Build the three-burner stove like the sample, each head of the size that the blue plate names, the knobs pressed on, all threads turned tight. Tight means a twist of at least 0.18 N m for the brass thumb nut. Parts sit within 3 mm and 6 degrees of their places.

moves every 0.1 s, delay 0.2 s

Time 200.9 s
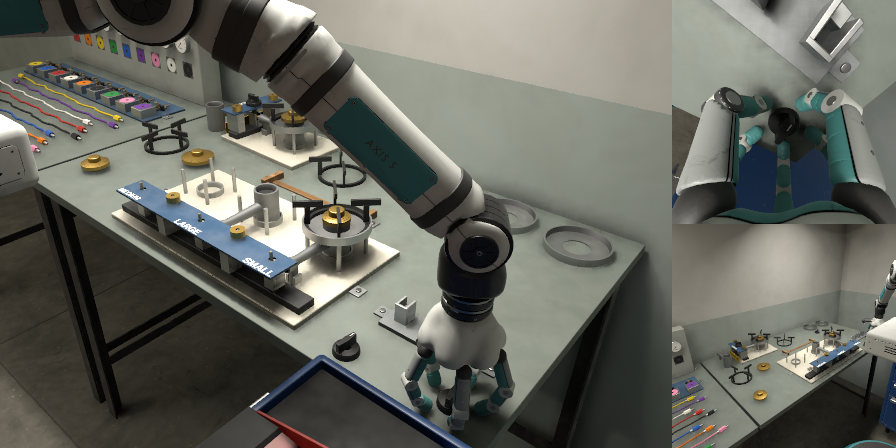C530 R544642392500600500550500414056t500464646i534489646m521529646r479528646l466489646e463518404

hold
Rt500504500i496502500m498496500r503497500l504502500
Rt500504500i496501500m497497500r503497500l504501500
Rt500504500i496501500m497497500r503497500l504501500
Rt500504500i496501500m497497500r503497500l504501500
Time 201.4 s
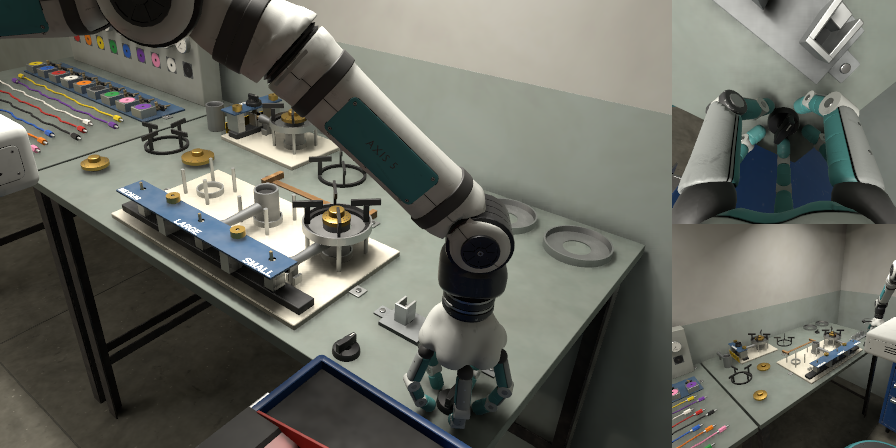C530 R544642392500600500551500414047t500468646i531490646m519525646r481525646l469490646e463518404

Rt500504500i496501500m497496500r503497500l504501500
Rt500504500i496501500r503497500l504501500
Rt500504500i496501500m498496500r503496500l504501500
Rt500499500i496502500m501500500l504502500
Rt500501500i500501500m500499500r500499500l500501500
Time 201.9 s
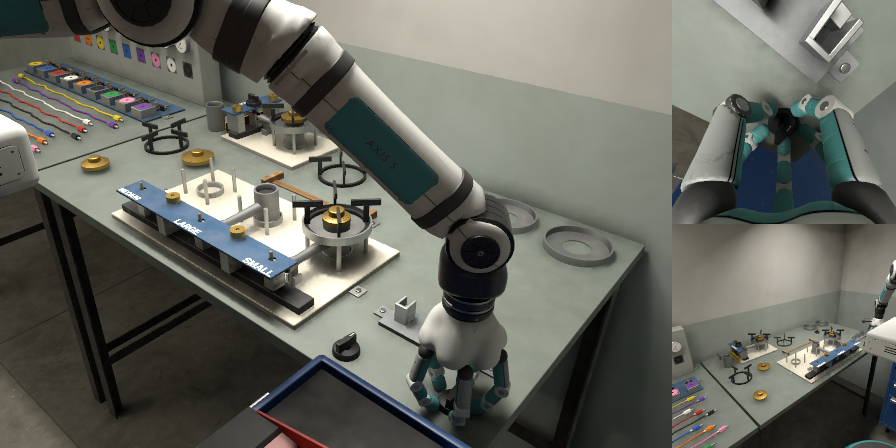C530 R544642392500600500551500414037t500474646i525492646m516521647r484522646l474491646e463518404

Rt500504499i495502498m496496498r503496498l504502498
Rt500505498i494502497m495494497r504494497l506502497
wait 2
R497489501m497495498r503495498
R494477504
R484464514
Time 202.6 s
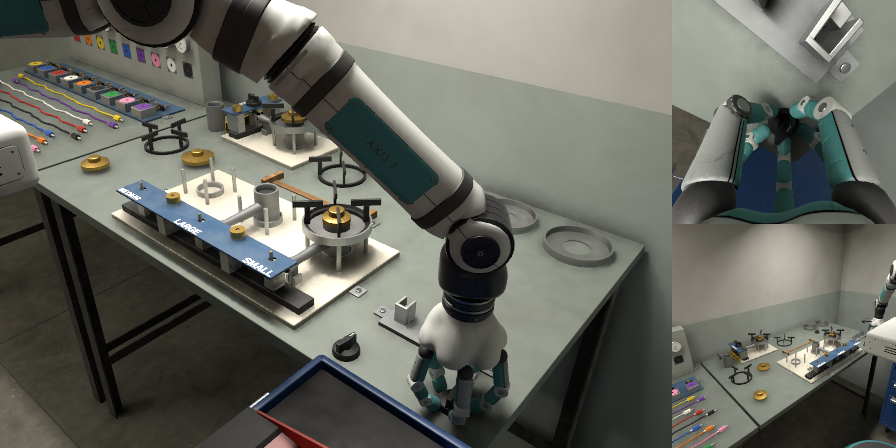C530 R544642392500600500551500414035t500475646i524492646m515521646r485521646l475492646e463518404

R471460524500501500500
R461462533500502500500
R456468538500503501500
R453473540500503501500
R452475541500503501500
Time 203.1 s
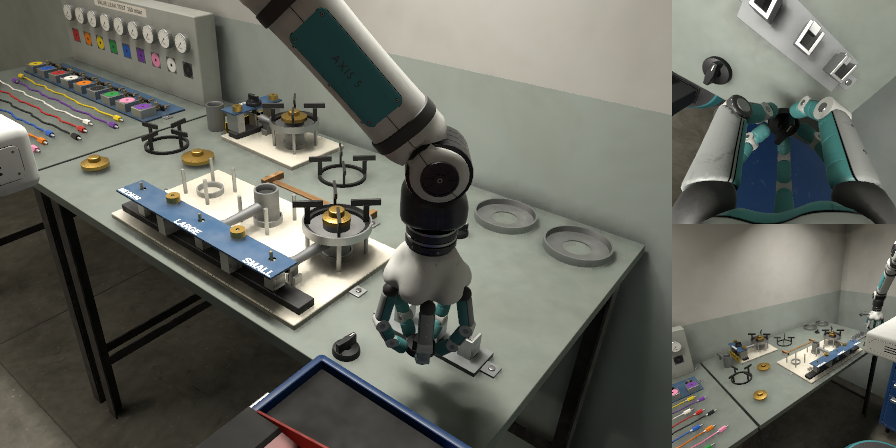C530 R531625403501600500549500413035t500475646i524492646m515521646r485521646l475492646e457495409

R451477541501503500500
R452479542501503500500
R451480542500503501500
R452480542500503501500
R453482540
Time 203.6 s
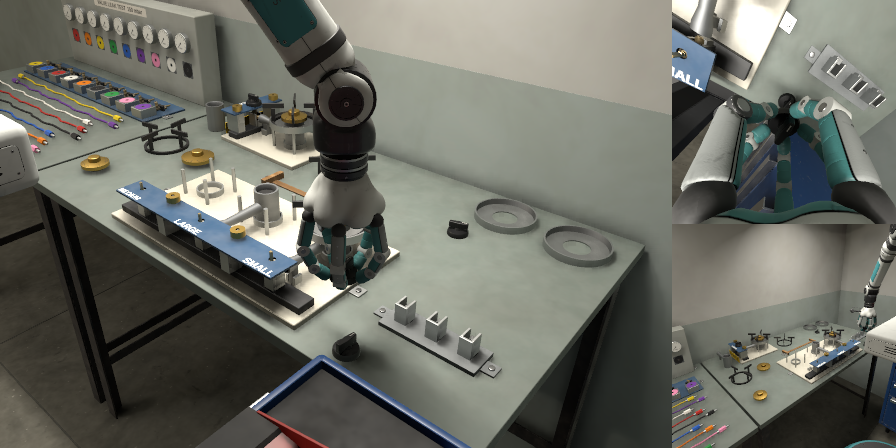C530 R506613426501600500544500410035t500475646i524492646m515520646r485521646l475492646e442473420

R455485538501502501500
R465489530
R476494520
R485499512
R491502507
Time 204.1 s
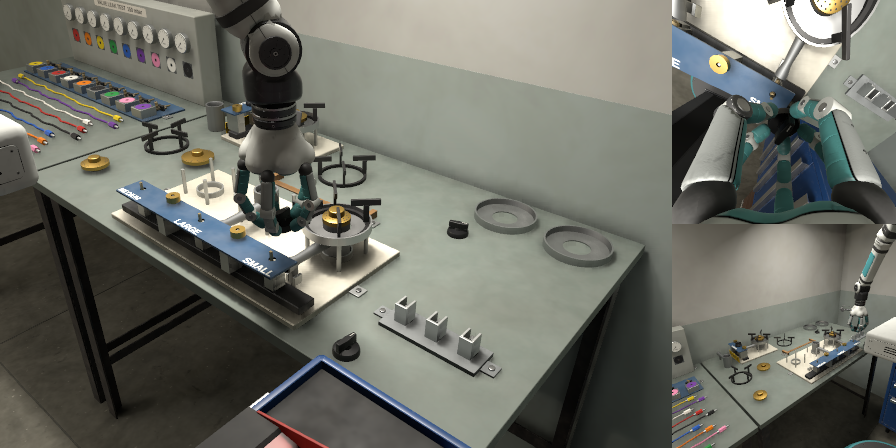C530 R484605445501600500541500409035t500475646i524492646m515520646r485521646l475492646e427460429

R496502503
hold
hold
hold
hold
hold
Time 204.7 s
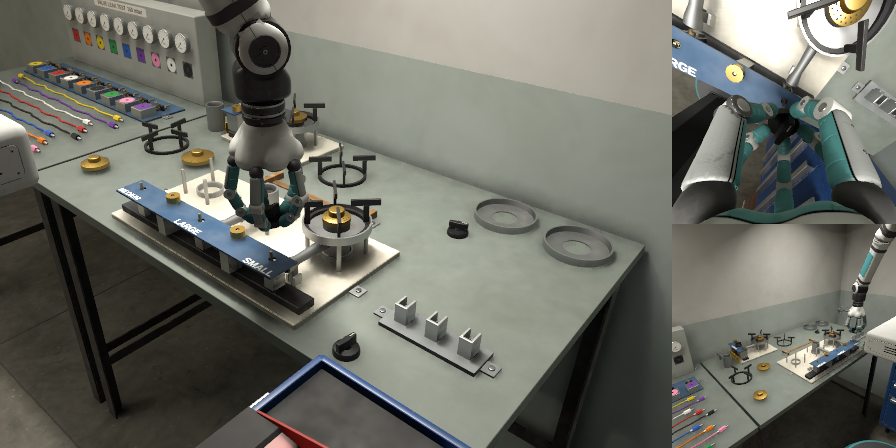C530 R481606448500600500541500409035t500475646i524492646m515520646r485521646l475492646e425459431

hold
hold
hold
R499500498
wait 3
R499506499
R499513499499500500500
R499518499
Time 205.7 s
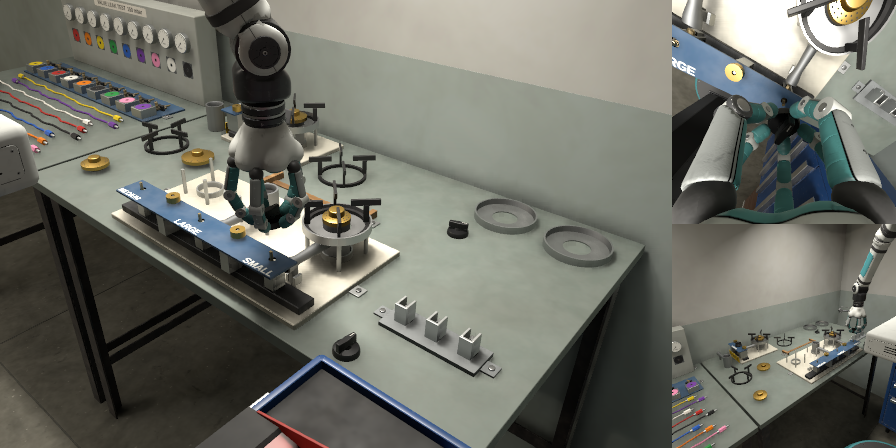C530 R481606448500600500541501409035t500475646i524492646m515520646r485521646l475492646e425460431

R499519500499500499500
R499518499
R499515499
R499510499
R500505499
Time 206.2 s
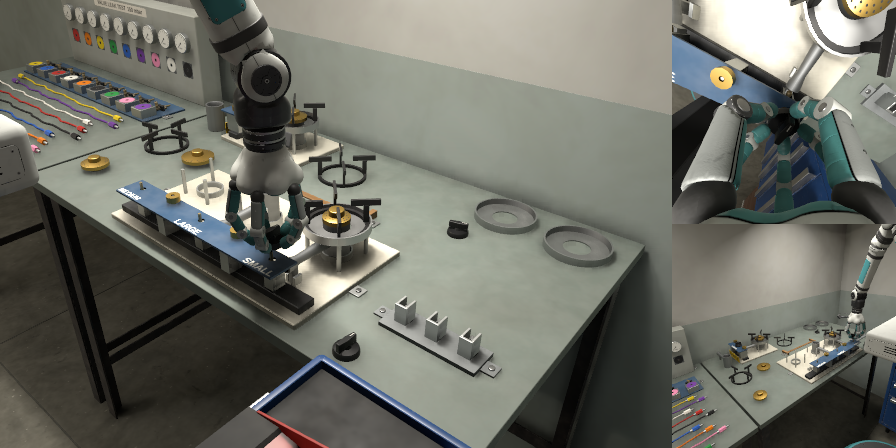C530 R480616447500600499541499409035t500475646i524492646m515520646r485521646l475492646e431464433

R500502499
R499502499
R499502500
R499502500
hold
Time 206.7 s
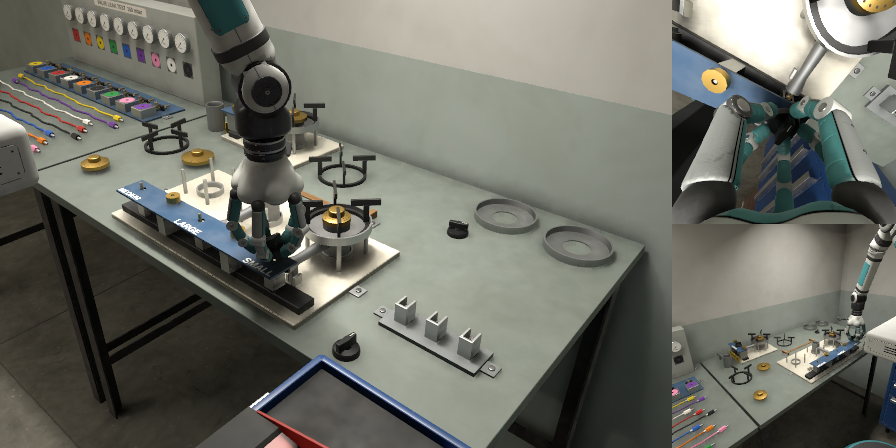C530 R481619447501600499541499409035t500475646i524492646m515520646r485521646l475492646e434467434

R499502499
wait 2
R499492499
R499481499
R499474499i496502498m496495497r504495497l505502498
R499473500
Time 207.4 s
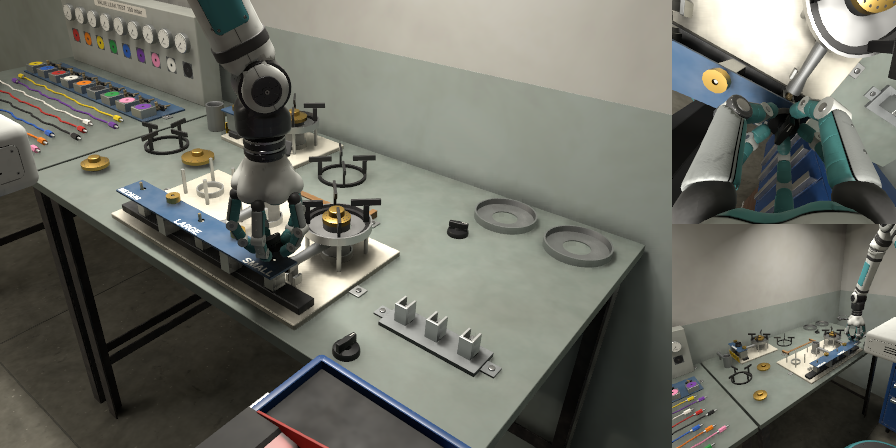C530 R481618447500600499541499409035t500475646i524492646m515521646r485521647l475492646e433466434

R499478500
R500484499
R500492499
hold
hold
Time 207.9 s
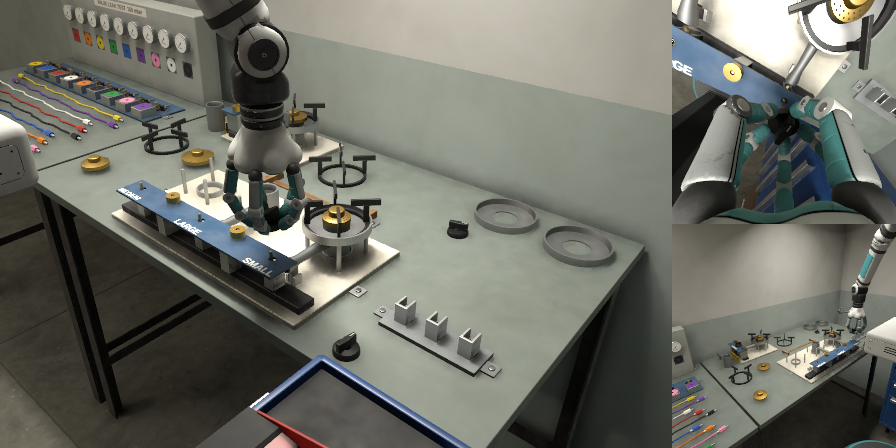C530 R481606447501600499541499409035t500475646i524492646m515520646r485521646l475492646e425460431

hold
hold
R499499499
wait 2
R499506499
R499514500
R499519500
R499519500
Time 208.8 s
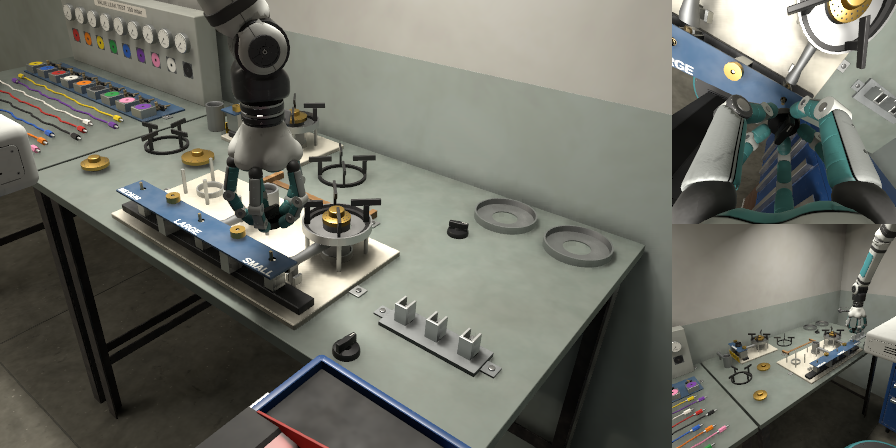C530 R481607447501600499541499409035t500475646i524492646m515520646r485521646l475492646e425460432

R499518499499500500500
R499515499
R499510499
R499505499
R499503499
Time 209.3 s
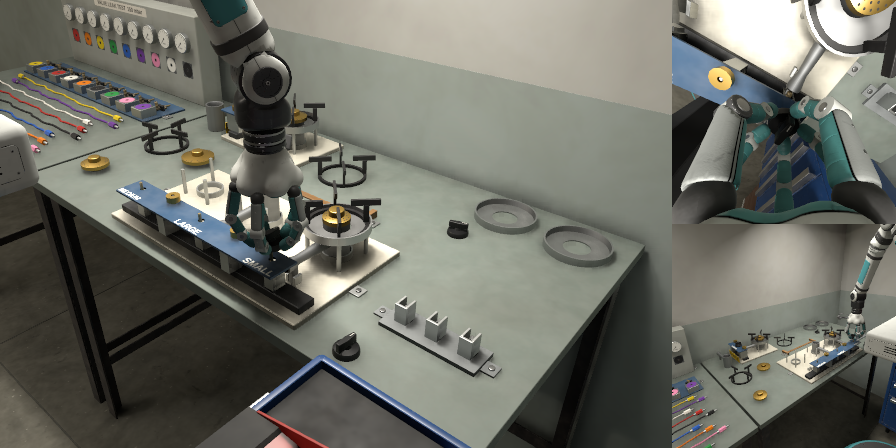C530 R480617447500600498541498409035t500475646i524492646m515520646r485521646l475492646e432466434

R499502500
R500502500
R500502499
R499501499
hold
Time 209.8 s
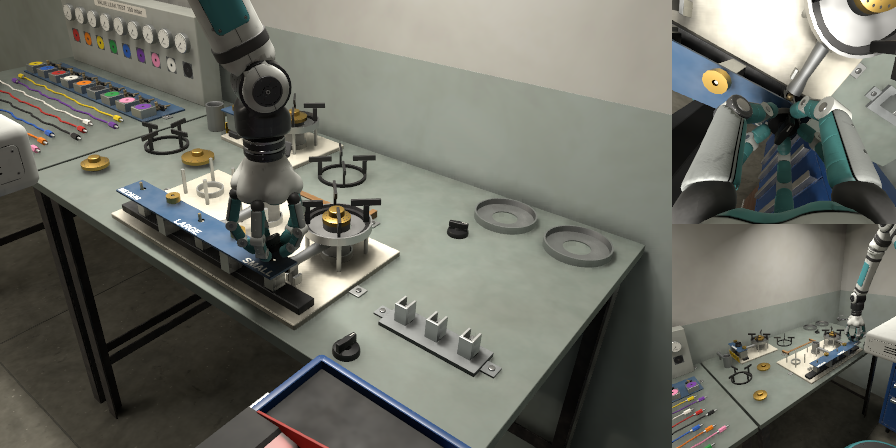C530 R480619448500600498541498409035t500475646i524492646m515520646r485521646l475492646e434467435

hold
hold
R500502499t499507497i492503497m494491496r506491496l509503497
R500505499t499509497i490504496m493490495r507490495l511503496
R500507499t499509496m493489494l511504495
R500507499500501500500
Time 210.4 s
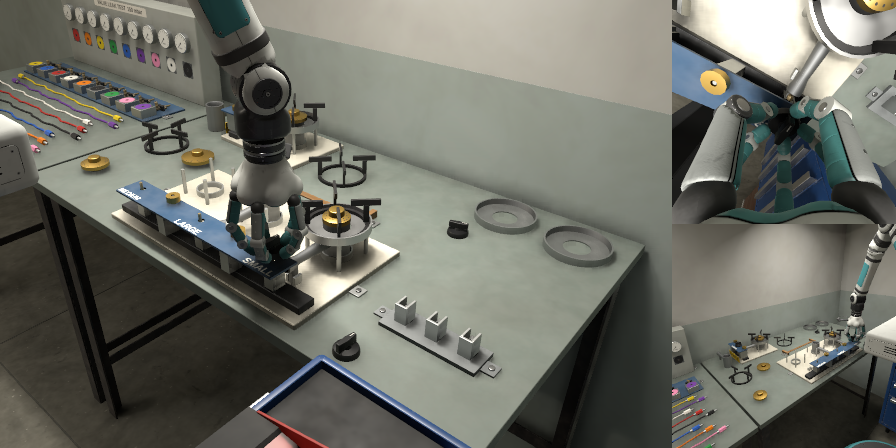C530 R480620447500600498541498409035t500475646i524492646m515520646r485521646l476492646e434467435

R500507499
R499509499l510503495
R499511499
R499512499t500507497i489503495m493491495l511503495
R499513499
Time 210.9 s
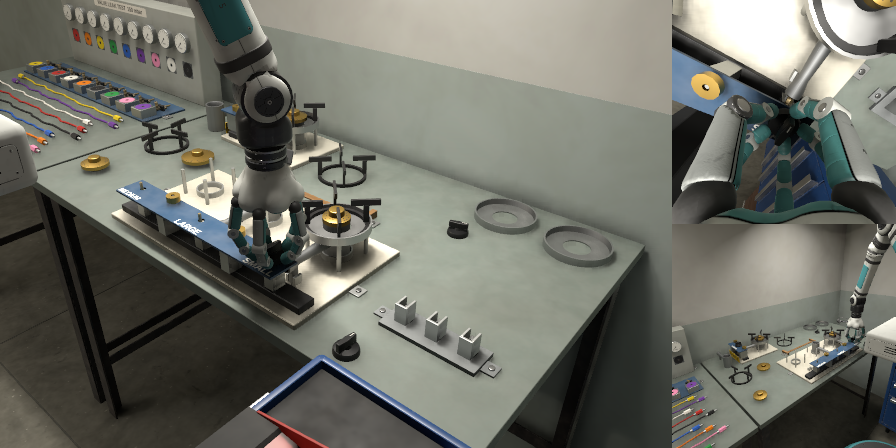C530 R481622447500600498541498409034t500475646i523493646m515520646r486521646l476493646e436469435

R499511499
R499506499
R499501499
R499497499
R499495499
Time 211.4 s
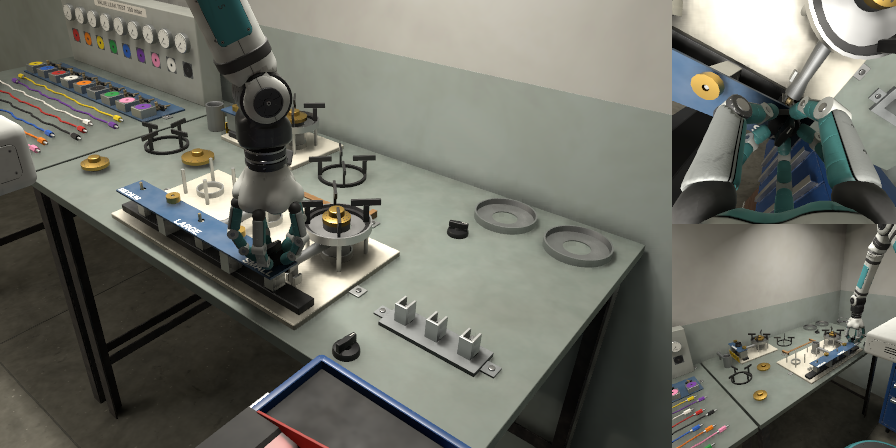C530 R481622447501600498541498409034t500476645i523493645m515520645r485521646l476493645e436469435

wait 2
R499498499
R499500499t500506497i492503496m495493496r505493496l508503496
Rt500502499i497501499m498498499r502498499l503501499
Rt500499500i501500500m500501500r500501500l499500500
R499500500m500501500
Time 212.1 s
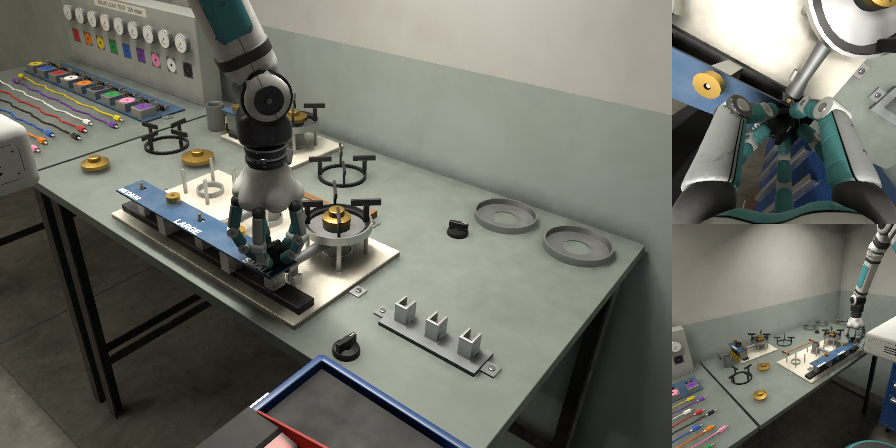C530 R481622447500600498541498409035t500474646i524492646m515520646r485521646l475492646e436469435

Rt500499500i501500500m500501500r499501500l499500500
Rt500499500m501501500
Rt500497500i503499500m502502500r498502500l497499500
Rt500494500i507498500m504505500r496505500l494498500
hold
Rt500496500
Rm501502500
hold
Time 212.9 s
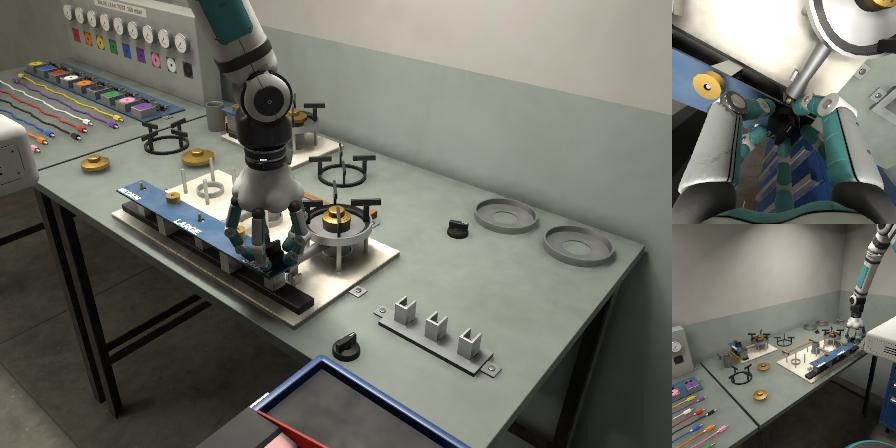C530 R481622447500600498541498409045t500469646i529491646m518524646r482525646l470491646e436469435

hold
R500490499
R500481499
R500475498
R502475495500499500500t500497500i502499500m502502500r499502500l498499500
R512481487500497500500
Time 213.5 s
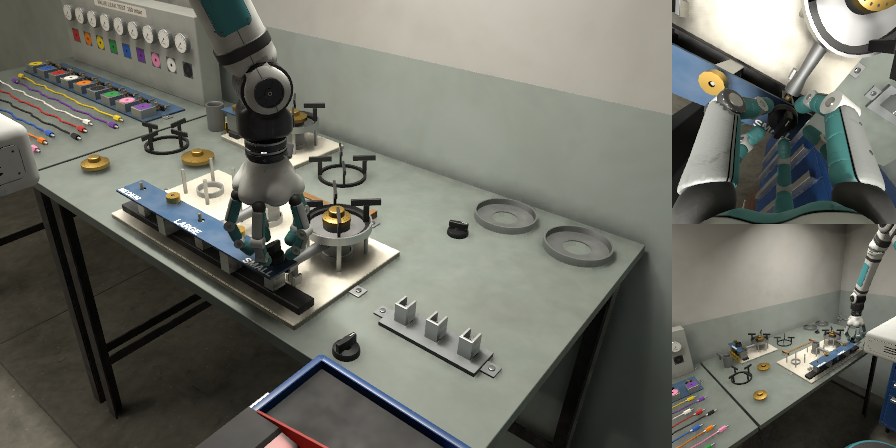C530 R481619447500600498541498409051t500467646i532490646m520527646r480527647l468490646e433466434

R522491476500494500500
R531503466501490501500
R537513460501487501500
R538520458501485500500
R537524460501485499500
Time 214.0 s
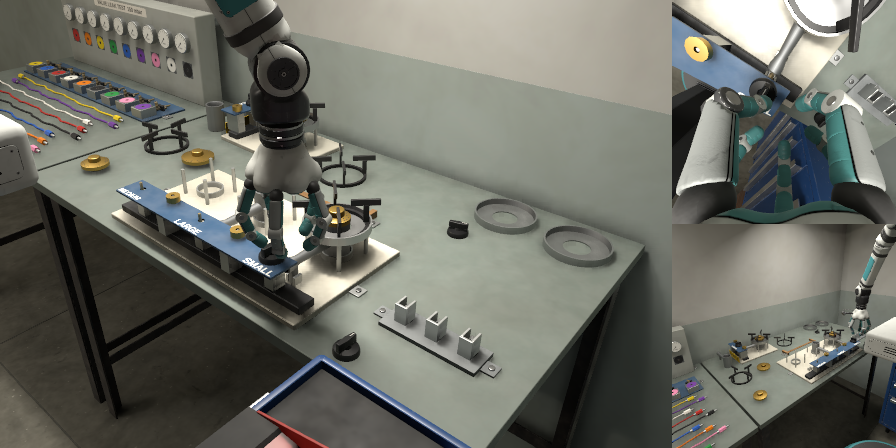C530 R489611438500600499549499413056t500464646i534489646m521529646r479529647l466489646e433465428

R532530465501489499500
R525535472500493500500
R515531483499496500500
R506523493
R500512498
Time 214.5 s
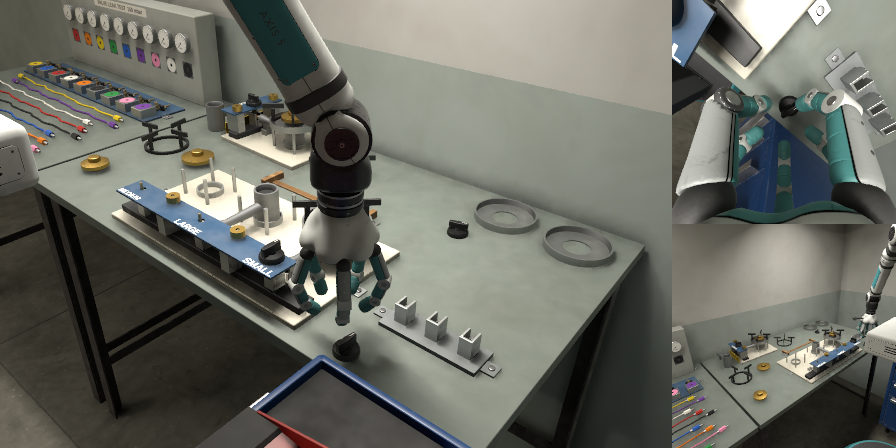C530 R508626419499600501567501425056t500464646i534489646m521529646r479529647l466489646e449481418

R498503500500500499500
R499499500
hold
R499501500
R498511500
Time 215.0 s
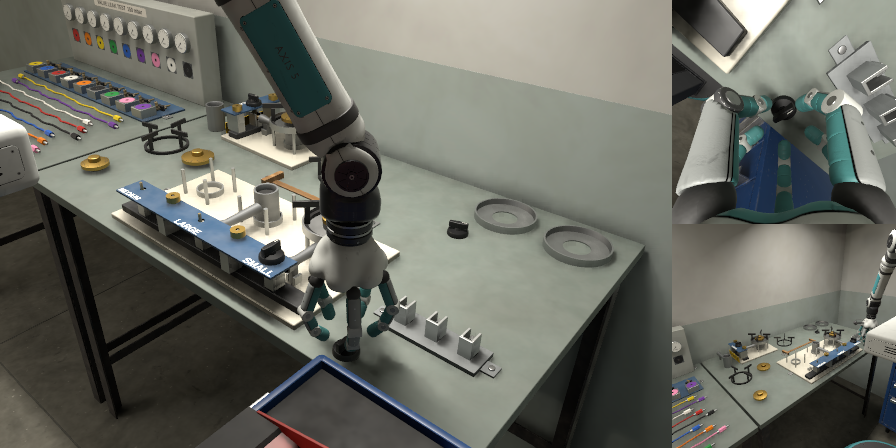C530 R510633417500600500568500426056t500464646i534489646m521529646r479529647l466489646e452486417

R498521500
R498522500
R500517500
R499509500
hold
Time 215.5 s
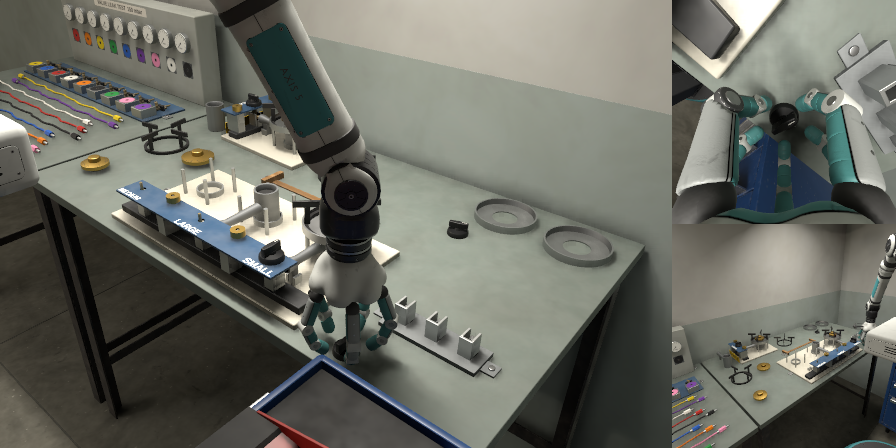C530 R509640417499600500568500426056t500464646i534489646m521529646r479529647l466489646e455491417

Rr499500500
Ri499500500m499500500r500499500l501500500
Rt500504500i496501500m497497500r502496500l504501500
hold
Rl504501500
Rt500504500i496501500m498497500r502496500l504501500
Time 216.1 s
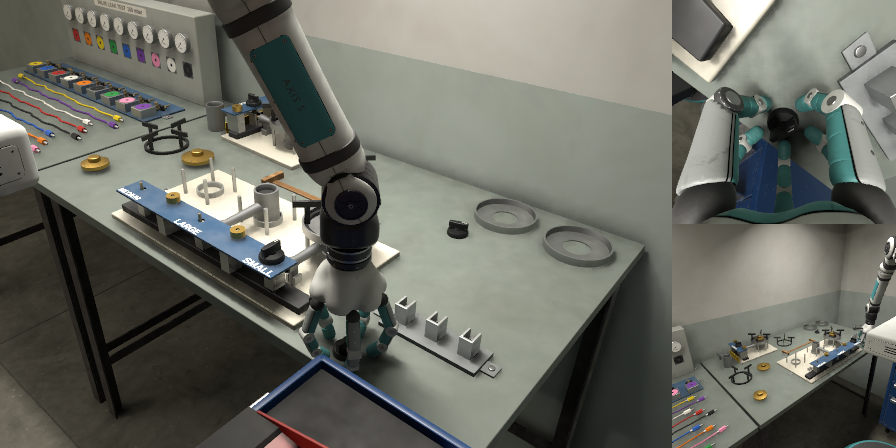C530 R510642417500600500568500426055t500464646i533489646m521528646r480529646l467489646e456493417

Ri496501500m498497500r502497500l504501500
Rt500504500m498497500r503497500l504501500
Rt500504500i496502500m498497500r503497500l504501500
Rm498497500r503497500l504501500
Rt500504500i496501500m498497500r502496500l504501500
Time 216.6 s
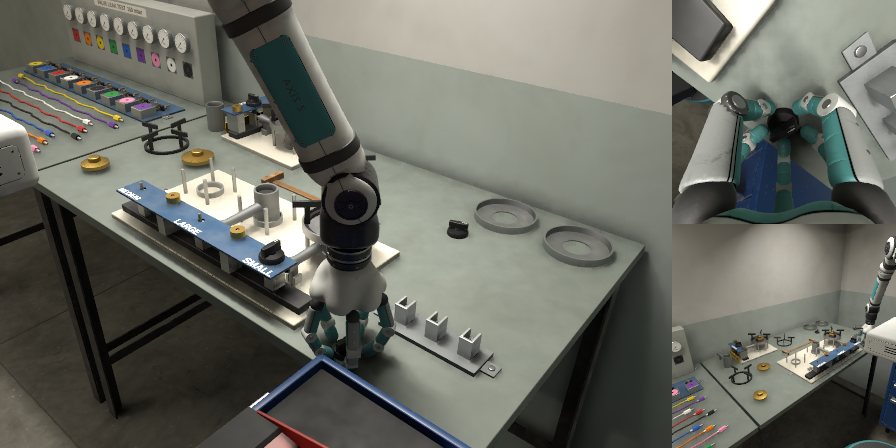C530 R510642417500600500568500426043t500470646i528491646m517524646r483524646l472491646e456493417

Ri496501500m498497500r502496500l504501500
Rt500499500i501500500m499499500r499500500l499500500
Rt500502499i496501498m498497498r502496498l504502498
Rt500504498i495502497m497495497r504495497l506502497
Rm497496498
Rr503496498
Rt500503499
R499500500
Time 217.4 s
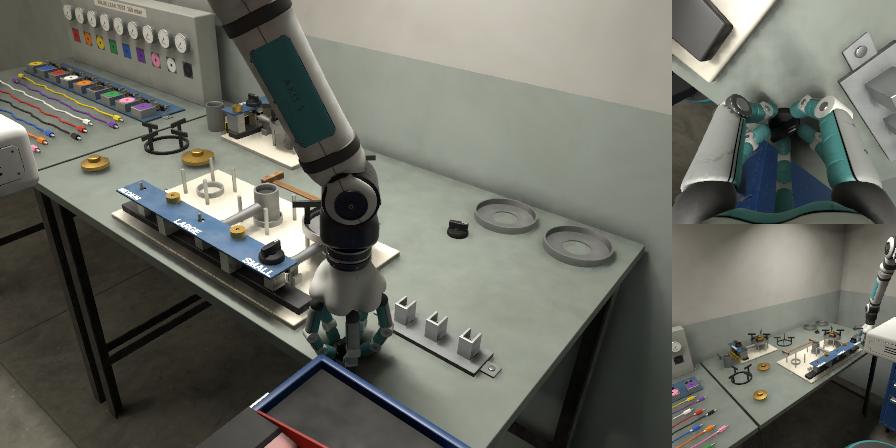C530 R510643417500600500568500426035t500474646i525492646m515521646r485521646l476492646e456493417

hold
R499498500
R499489500
R497476501
R490461507
R483452515
R474452525500499500500
R465458532
